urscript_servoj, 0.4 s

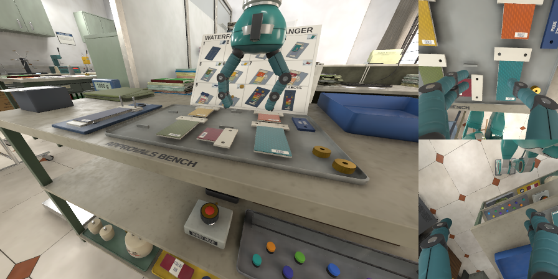R joints 116 94 -39 137 134 -107 -8, 287 -241 256, 0 -1 -100, 0 100 -1, 126, tips 0 -75 146, 12 74 147, -12 74 147. L joints -43 142 72 113 -73 71 -6, 439 199 77, -1 1 -100, 37 -93 -1, 68, tips 0 43 145, 12 -42 147, -12 -43 147. Torso joints 367. Base. Camera 161 61 139, 66 60 -45, 67 -74 0
servoj([2.0207, 1.6350, -0.6740, 2.3960, 2.3387, -1.8710, -0.1391]) # right
rq_move(0) # right
set_thumb([0.000, -0.075, 0.146]) # right
set_index([0.012, 0.074, 0.147]) # right
set_middle([-0.012, 0.074, 0.147]) # right
servoj([-0.7483, 2.4797, 1.2520, 1.9756, -1.2713, 1.2403, -0.1086]) # left
rq_move(117) # left
set_thumb([0.000, 0.043, 0.145]) # left
set_index([0.012, -0.042, 0.147]) # left
set_middle([-0.012, -0.043, 0.147]) # left
set_torso([0.367])
set_base([0.000, 0.000, 0.0000])

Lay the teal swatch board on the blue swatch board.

servoj([2.0207, 1.6340, -0.6740, 2.3955, 2.3386, -1.8703, -0.1386]) # right
servoj([-0.8326, 2.5568, 1.3358, 1.9257, -1.3067, 1.2481, -0.0624]) # left
set_middle([-0.012, -0.042, 0.147]) # left
set_base([0.000, 0.000, 0.0001])
